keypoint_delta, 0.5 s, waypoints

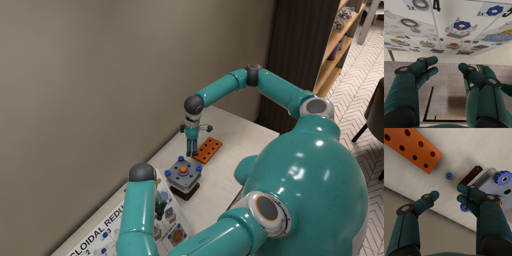R -29 955 885, -8 100 -1, 11 0 -99, 34, tips 0 -26 145, 12 25 146, -12 25 147. L -139 864 490, 1 100 0, 58 -1 81, 39, tips 0 29 145, 12 -27 147, -12 -27 147. Base. Camera 1082, -2 69 73, 100 2 0

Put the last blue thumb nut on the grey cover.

R499519508472500465532500504t500499500i500500500m500500500 L500500501501501503497500495t500500500i500500500m500501500 B500500500
